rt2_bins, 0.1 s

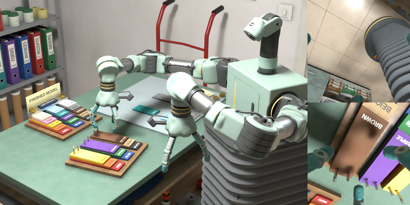R 516 -350 937, 7 7 -100, 71 70 10, 81, tips 0 -49 146, 42 24 147, -42 24 147. L 428 150 1049, 0 0 -100, 0 -100 0, 142, tips 0 82 147, 71 -41 147, -71 -41 147. Base. Camera 976 1303 1840, -33 -84 -43, -93 38 -1

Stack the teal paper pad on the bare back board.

0 112 114 130 126 128 125 106 128 128 128 128 129 128 127 129 128 128 128 128 128 128 128 0 128 128 128 128 128 128 128 128 128 128 128 128
